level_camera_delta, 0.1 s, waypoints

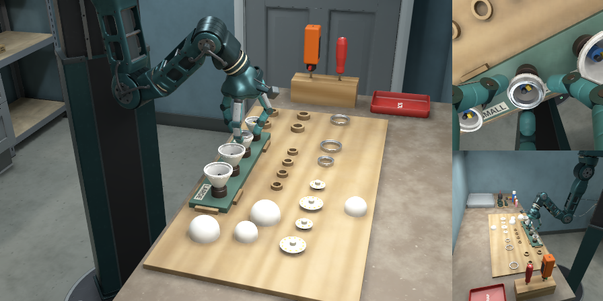R 24 551 1132, 0 100 0, -97 0 -24, 47, tips 0 -32 152, 28 16 152, -27 16 152. Base. Camera 642, -1 47 88, 100 3 0

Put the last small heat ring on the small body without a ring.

R503490500499500500501t500500500i500500500m500500500 B499500500
